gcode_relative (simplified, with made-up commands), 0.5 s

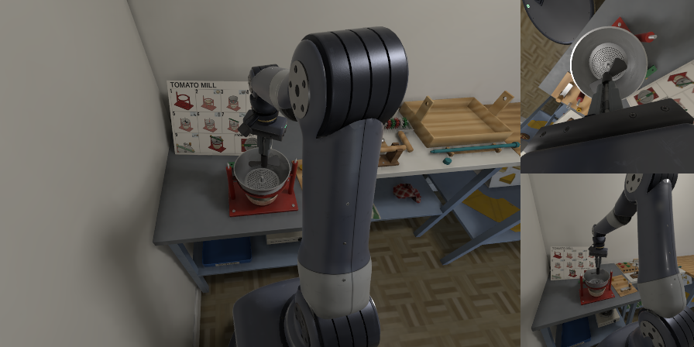R 518 16 251, 0 0 -100, 54 84 0, 9. Base. Head -12 51. Camera 15 138 777, 62 -13 -78, -21 -98 0

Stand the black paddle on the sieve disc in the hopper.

G91 G1 X-0.6 Y5.8 Z-43.5 A-0.3 B0.3 C-2.5 S0.0
